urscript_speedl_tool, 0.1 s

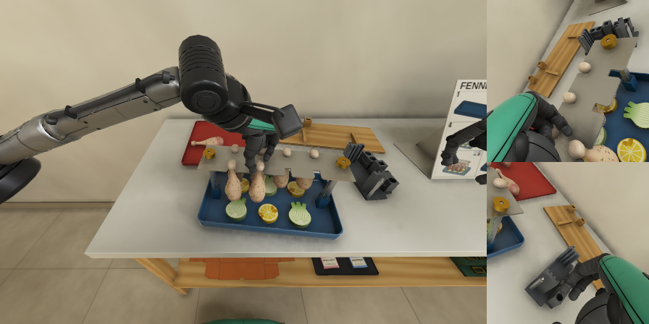R 416 232 225, 0 100 -1, -33 1 94, 35, tips 15 22 124, 23 72 125, 6 71 125, -10 40 66, -21 39 60. L 37 260 271, 0 100 0, -67 0 -74, 21, tips 16 -22 124, 15 -69 126, 7 -45 65, -10 -42 58, -22 -41 52. Base. Head 0 34. Camera 442, 0 69 72, 100 0 0

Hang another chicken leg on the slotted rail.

speedl(in_tool([0.000, 0.000, 0.000, 0.00, 0.00, 0.00]), a=5) # right
rq_move(163) # right
set_thumb([0.000, 0.000, 0.000]) # right
set_index([0.000, 0.000, 0.000]) # right
set_middle([0.000, 0.000, 0.000]) # right
set_ring([0.000, 0.000, 0.000]) # right
set_little([0.000, 0.000, 0.000]) # right
speedl(in_tool([0.000, 0.000, 0.000, 0.00, 0.00, 0.00]), a=5) # left
rq_move(200) # left
set_thumb([0.000, 0.000, 0.000]) # left
set_index([0.000, 0.000, 0.000]) # left
set_middle([0.000, 0.011, 0.055]) # left
set_ring([0.000, 0.000, 0.000]) # left
set_little([0.011, 0.000, 0.035]) # left
set_base([0.000, 0.000, 0.00])
set_head([0.00, 0.00])
